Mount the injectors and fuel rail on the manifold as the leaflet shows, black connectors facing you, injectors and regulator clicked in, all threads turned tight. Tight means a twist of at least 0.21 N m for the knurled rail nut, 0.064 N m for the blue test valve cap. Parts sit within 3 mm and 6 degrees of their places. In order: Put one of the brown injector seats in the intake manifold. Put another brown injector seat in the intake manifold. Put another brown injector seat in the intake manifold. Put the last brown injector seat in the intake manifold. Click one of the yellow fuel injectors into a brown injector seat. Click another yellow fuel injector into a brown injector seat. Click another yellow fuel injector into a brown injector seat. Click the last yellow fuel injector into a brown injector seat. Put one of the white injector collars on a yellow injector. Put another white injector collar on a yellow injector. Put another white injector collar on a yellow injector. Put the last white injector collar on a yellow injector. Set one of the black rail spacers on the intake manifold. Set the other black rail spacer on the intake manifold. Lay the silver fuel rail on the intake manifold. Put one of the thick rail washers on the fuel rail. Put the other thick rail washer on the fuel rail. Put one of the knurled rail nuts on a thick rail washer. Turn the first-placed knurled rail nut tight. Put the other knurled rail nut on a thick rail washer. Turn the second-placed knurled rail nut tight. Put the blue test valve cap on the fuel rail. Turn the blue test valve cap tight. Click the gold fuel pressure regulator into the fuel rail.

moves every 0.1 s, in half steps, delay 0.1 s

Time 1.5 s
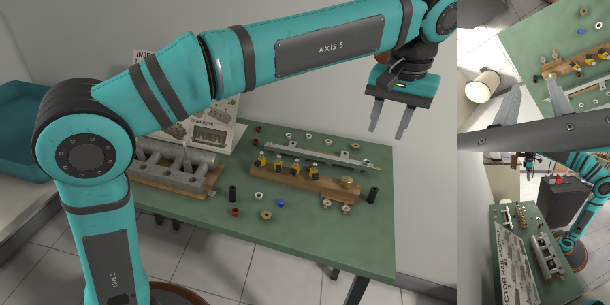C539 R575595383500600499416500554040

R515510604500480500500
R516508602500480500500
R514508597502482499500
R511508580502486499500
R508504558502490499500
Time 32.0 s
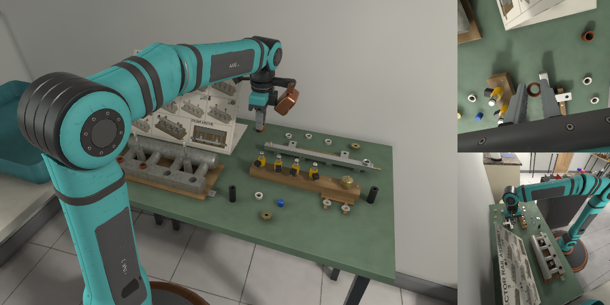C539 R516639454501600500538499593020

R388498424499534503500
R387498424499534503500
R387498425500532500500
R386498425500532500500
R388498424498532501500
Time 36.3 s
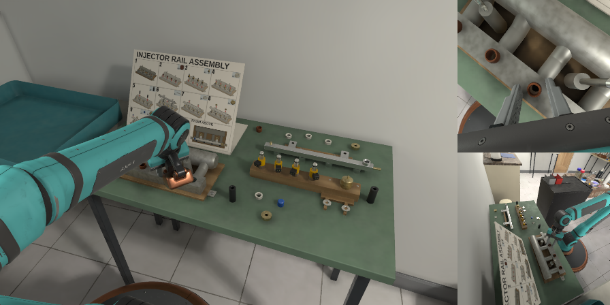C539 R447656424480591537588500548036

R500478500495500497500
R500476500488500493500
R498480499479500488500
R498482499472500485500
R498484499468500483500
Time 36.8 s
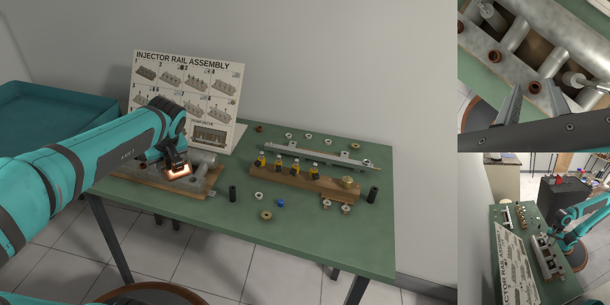C539 R447652424484594529588500548036

R500484500467500482500
R500482500467500482500
R507464504468498483500
R517444507474496486500
R529418514482494490500
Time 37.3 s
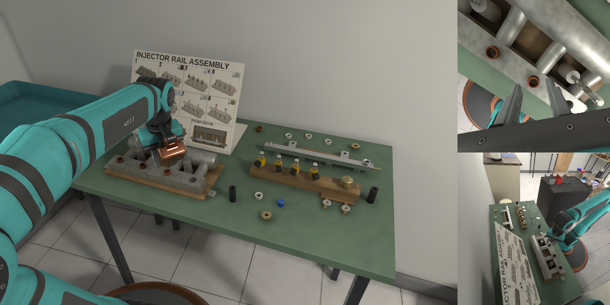C539 R447647424497600505587500548036

R541400516491492495500
R560406525498486499500
R579426532500482500500
R600460540500478500500
R612484545500478500500
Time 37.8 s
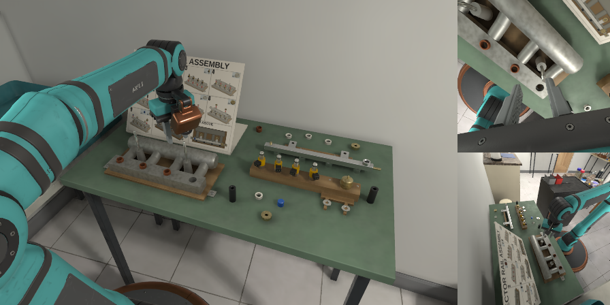C539 R460629430500600500583500556036

R619504547500476500500
R621514549501476498500
R620522549501474498500
R619524549501476499500
R618526547501476499500
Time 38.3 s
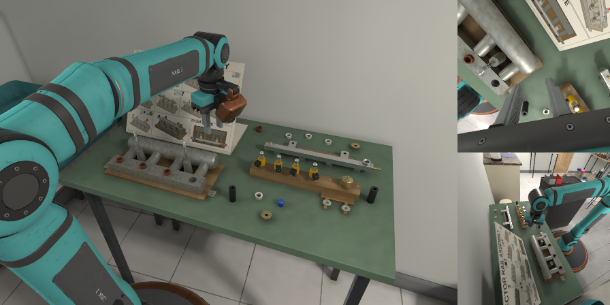C539 R485631441499600500571501571036

R618526547501476499500
R619526549501474499500
R619526549502474499500
R619528547502476499500
R615530551502476499500
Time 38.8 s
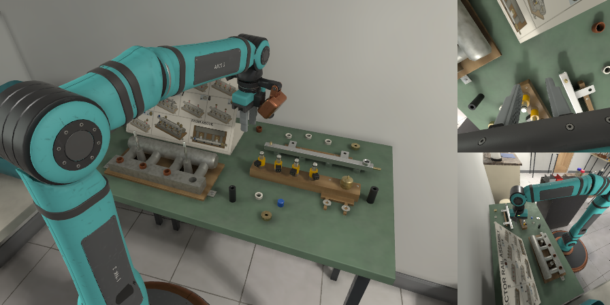C539 R512637451499600500556501583036

R599534567501478497500
R577538589501480497500
R559540605502482499500
R545540612502484499500
R526544608504486503500
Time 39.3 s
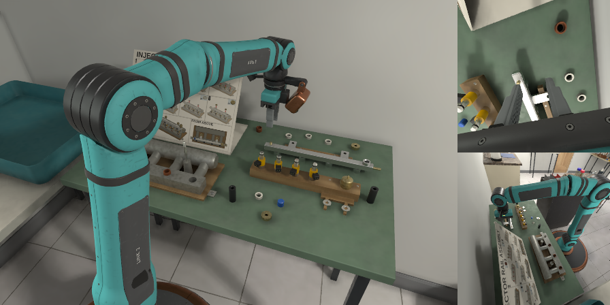C539 R530645469500600499543501590036

R503546598506488508500
R469548574509492516500
R447546550511496521500
R442538527510500520500
R455526516508500516500
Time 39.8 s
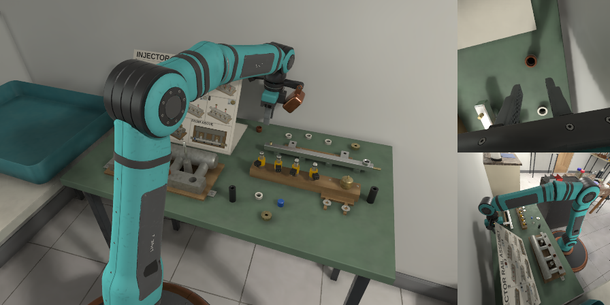C539 R527655487490599503536500593036

R471514509
R482508503502500506500
hold
hold
R499498498501500502500
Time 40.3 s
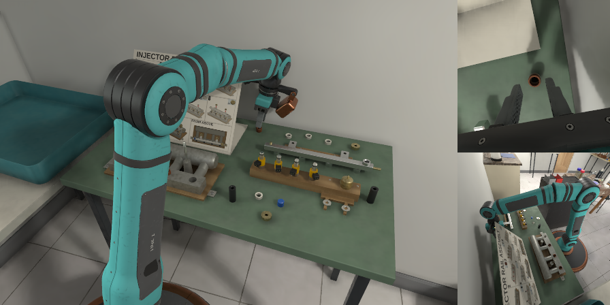C539 R522659489484599506536500593036

hold
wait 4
R500496496
hold
hold
hold
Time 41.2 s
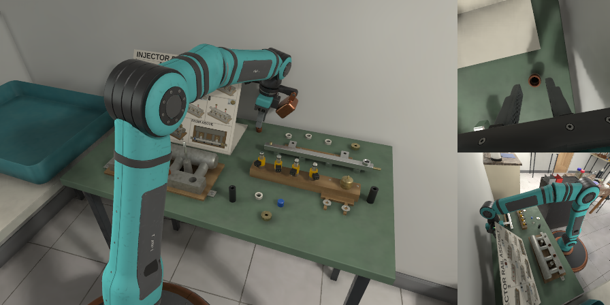C539 R522659489484598506536500593036

R498506501
R496516501
R494526502
R496526501
R496520501
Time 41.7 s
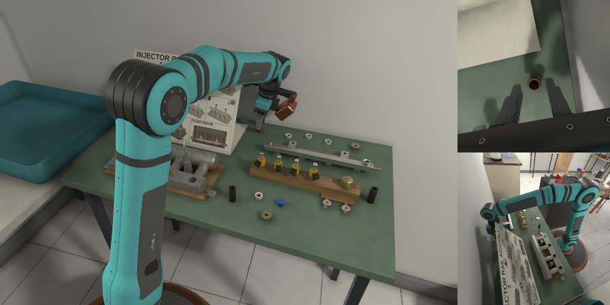C539 R521662490484598506536500593036

R497512499
hold
hold
R499498498
R499498498500500500464
hold
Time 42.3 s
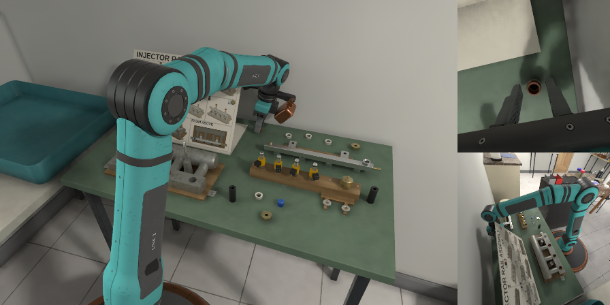C539 R521665490484598506536500593036

hold
hold
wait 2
R505488496501500497500
R514478492500500494500
R538470483495500487500
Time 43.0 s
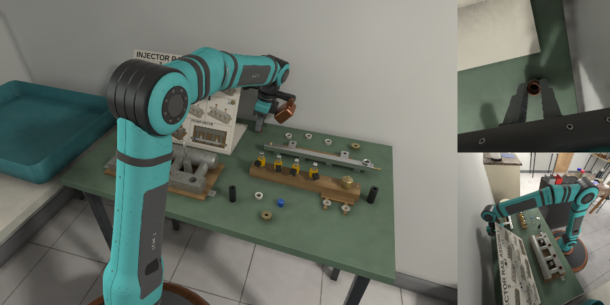C539 R521664490484599506536500593020

R561466470492498479500
R571464455491492478500
R562458444494484479500
R539456432496472484500
R517456426497462492500
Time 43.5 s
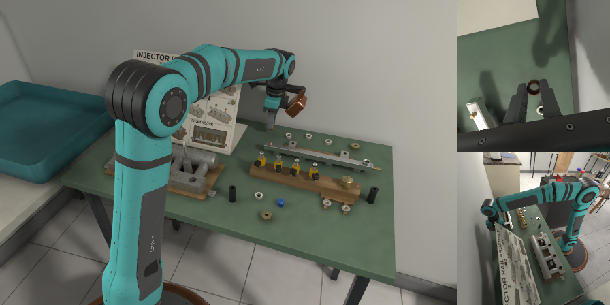C539 R532658483496600501532500595020

R500458423499458496500
R487458423500456498500
R466460424500456500500
R443462429500456500500
R425468431500456500500
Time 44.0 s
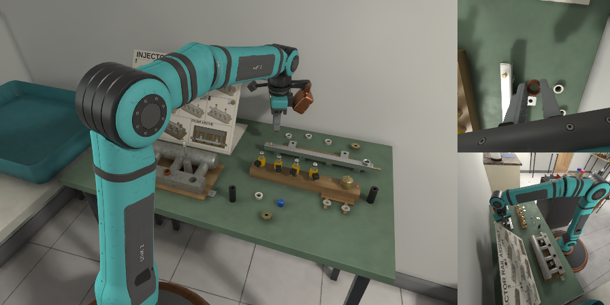C539 R532649467500600500502500600020

R417474432500456500500
R416478430500456500500
R415480431500456502500
R414480432500456502500
R415480432499456502500
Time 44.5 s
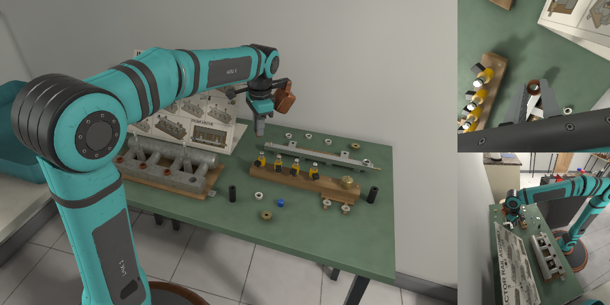C539 R515644452501600500469500595020

R413480432500456500500
R414480431500456500500
R413484431500456500500
R416486431499456502500
R416492432499456502500
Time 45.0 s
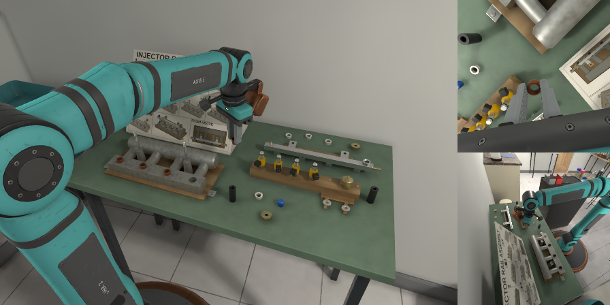C539 R496640438501600500439500579020

R415496432499456501500
R413504431500456500500
R413510432501456502500
R417518435500458503500
R424526440493460504500
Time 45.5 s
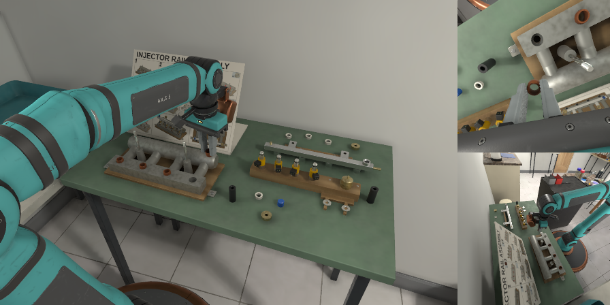C539 R477640423501600500416501554020

R446540456486472508500
R471548476478484510500
R490546491476496510500
R497532499481500507500
R497518499489500504500
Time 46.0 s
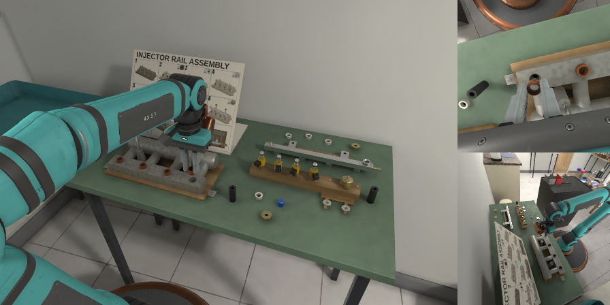C539 R467649415496599489407500536020

R497508499
R497504499498500501500
hold
hold
hold
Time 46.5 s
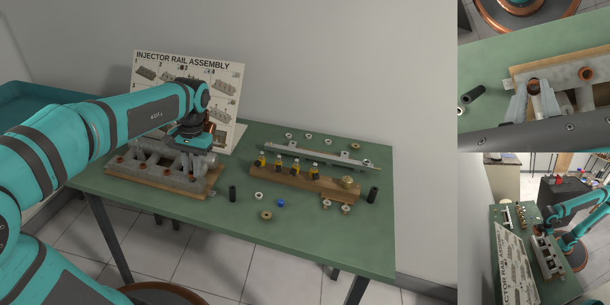C539 R467652415494599484407500536020

hold
hold
hold
R500500500
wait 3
R497504499
R499510498
R499514498502500499500
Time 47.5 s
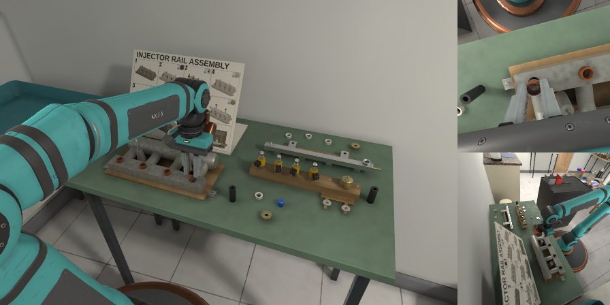C539 R467652415494599484407500537020

R499512498
R497512499
R497510499
R500510500
hold
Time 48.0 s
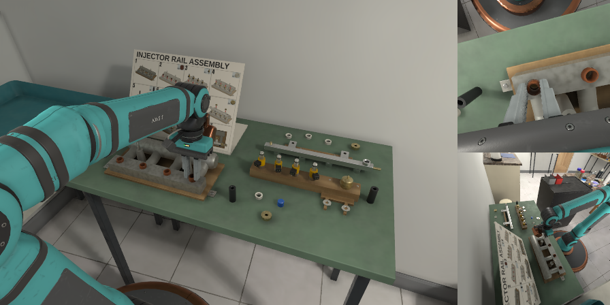C539 R467655415494599485407500537020

R499502498
R499500498
hold
hold
R499498498500500500516
hold
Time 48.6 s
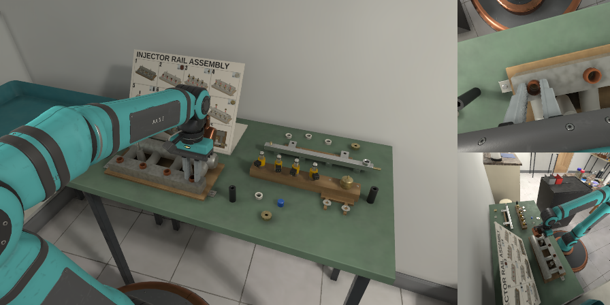C539 R467656415494599485407500537020

hold
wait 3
R497488499502500499500
R497476499506500498500
R500466500513500495500
R504462500522500491500
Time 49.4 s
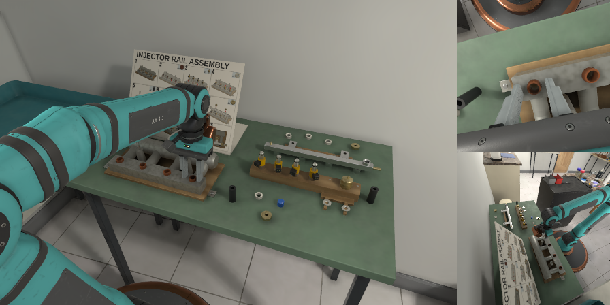C539 R467655415495599486407500537036

R533458508522504491500
R566454519519508493500
R596456531511512496500
R610462536506514498500
R616470536501516497500
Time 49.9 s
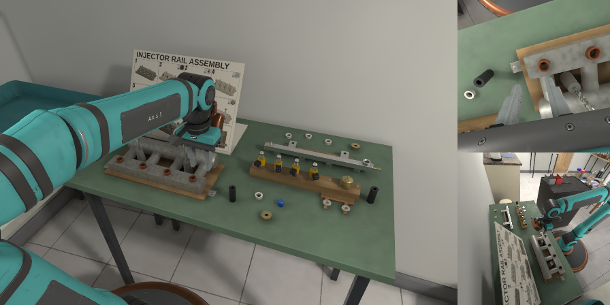C539 R476646418499600500408500540036

R621478537499516498500
R621482538499516498500
R622484538499516498500
R616488536499516498500
R604494531499514498500
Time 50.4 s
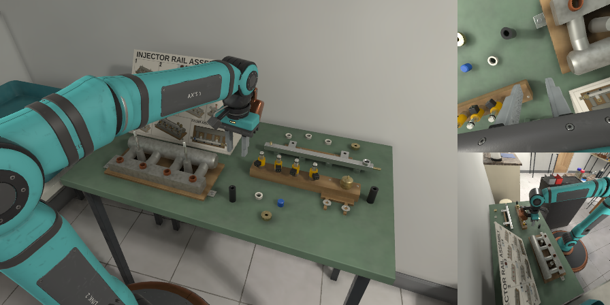C539 R502641426500600500414500551036

R576504523500510500500
R545512514
R519516504
R506512501501502497500
hold
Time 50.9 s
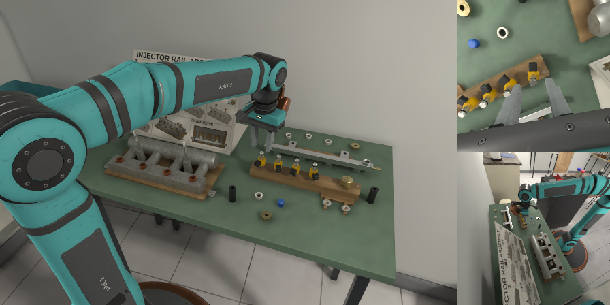C539 R518642431499600500418499557036

R500502500
hold
R499500498
hold
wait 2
R499510498
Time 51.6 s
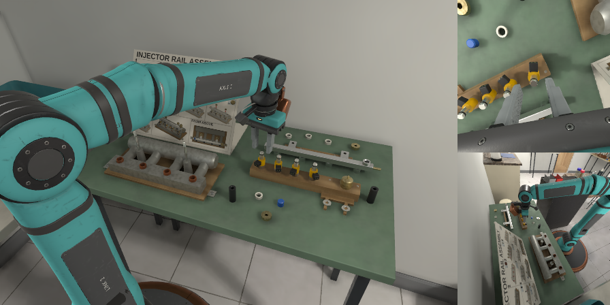C539 R518643431500600500418500557036

R499522498500502500500
R499540498
R499550498
R499548498
R499538498
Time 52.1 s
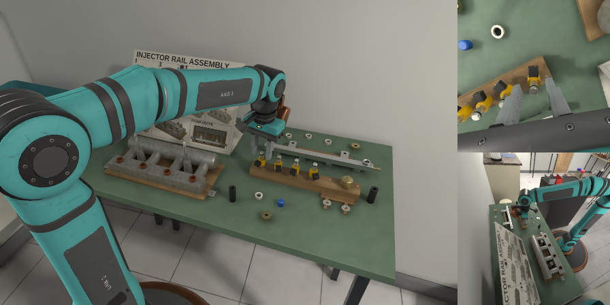C539 R518651431500600500419500558036

R499524498
R499514498
hold
R499502498
R499500498
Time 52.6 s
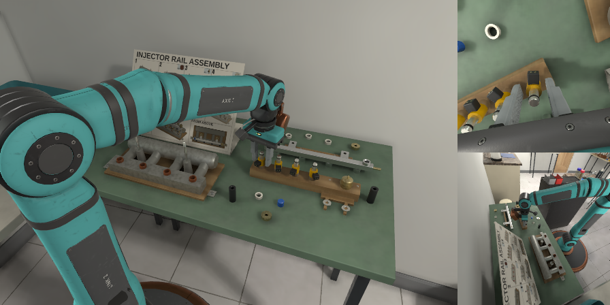C539 R518656431500600500419500558036

R499500498500500500464
R499498498
hold
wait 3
R499484498
R499470498
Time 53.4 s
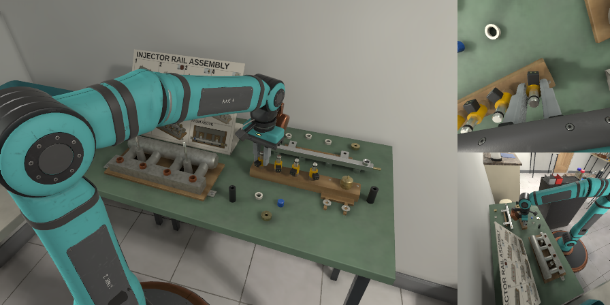C539 R518656431500600500419500558020

R496452498
R489442495
R467446489500494500500
R439458480500488500500
R408472469500482500500
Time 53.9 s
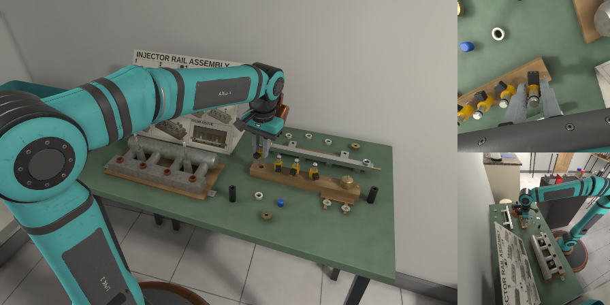C539 R516647431500600500418500557020

R387476460500480500500
R376476457501478502500
R373476456501478502500
R373476457499478503500
R373476460499478503500
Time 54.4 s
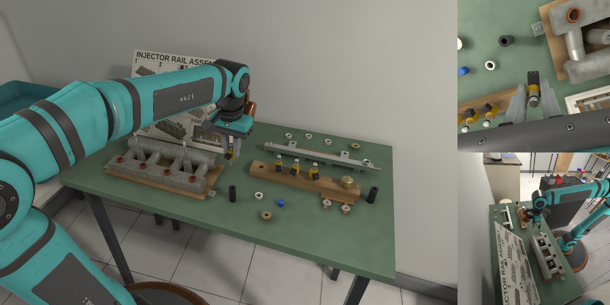C539 R493641423501600500410501544020

R372482479499480503500
R371490502501484502500
R370496523501488502500
R370498535501490502500
R370498539501490502500
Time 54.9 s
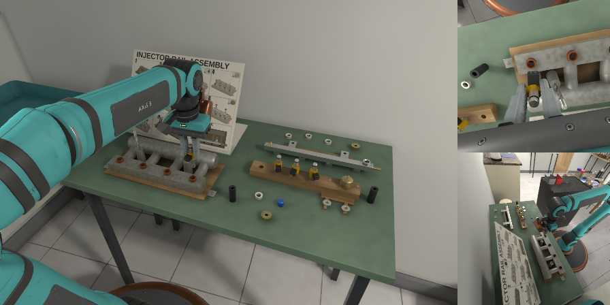C539 R465639420501600500405501531020

R368498541501490502500
R368498541501490502500
R368498541501492502500
R368498541501492502500
R370498540500492502500
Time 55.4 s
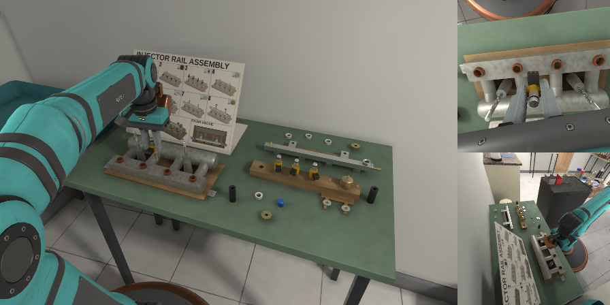C539 R437638429501600500403501524020

R374498540500490502500
R383500538500492502500
R410508529500494502500
R442518517
R471518507
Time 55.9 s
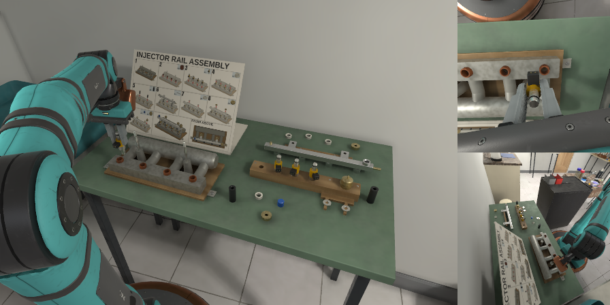C539 R411639437501600500402501518020

R488514502500500502500
R496506501
hold
R500500498
hold
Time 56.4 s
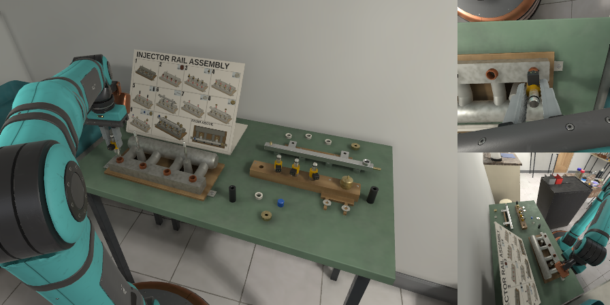C539 R407642439500600500402500517020

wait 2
R500504498
R499510496
R499514496
R499514496
R499516496
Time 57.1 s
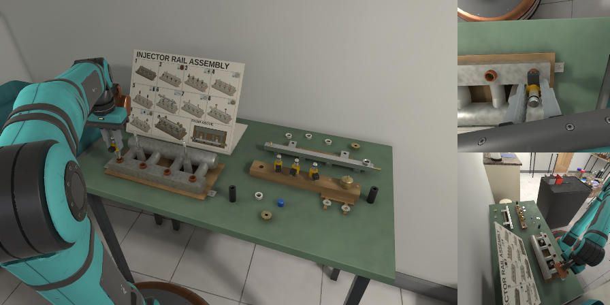C539 R407644438500600500402500517020

R500520498
R500524498
R500526498
R500522498
R500518498
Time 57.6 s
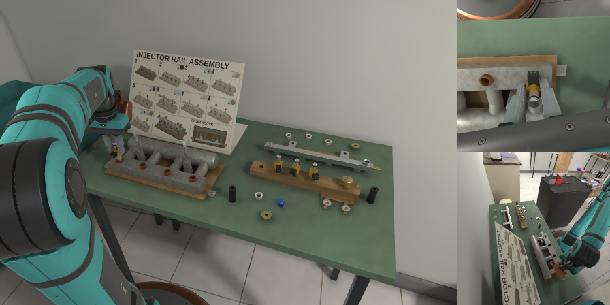C539 R407650438500600500402500517020

R500514498
R500518498
hold
hold
R500512498
R500508498
R500504498
R500502498
hold
hold
R500496498
R500492498
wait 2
R500492498500500500515
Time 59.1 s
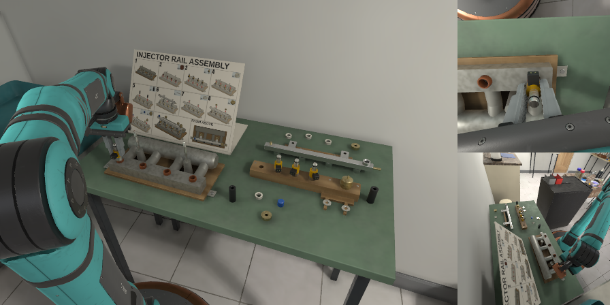C539 R407650438500600500402500517020

hold
hold
hold
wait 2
R500486498
R500472498
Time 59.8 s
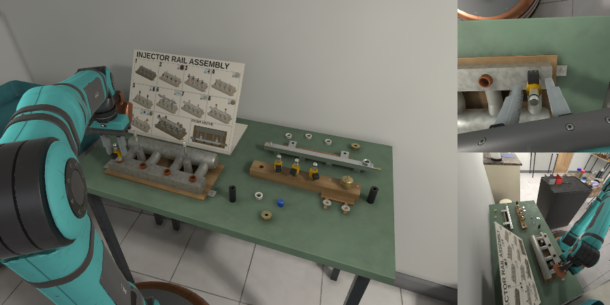C539 R407650438500600500402500517035

R500454498
R501444496500500500505
R507440495
R521442490
R550456483500498500500
